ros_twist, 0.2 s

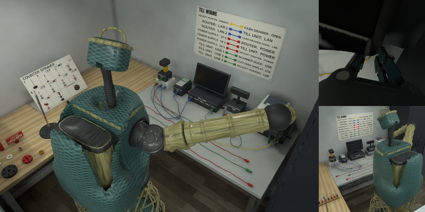R 732 -650 43, 7 -2 -100, -8 -100 1, 27. Base. Camera -584 -714 1314, 62 44 -65, 56 -83 -3

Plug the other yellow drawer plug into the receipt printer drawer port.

twist: {linear: {x: -0.003, y: 0.000, z: 0.028}, angular: {x: 0.00, y: 0.00, z: 0.00}}
gripper: {position: 0.027}
cmd_vel: {linear: {x: 0.000, y: 0.000}, angular: {z: 0.00}}
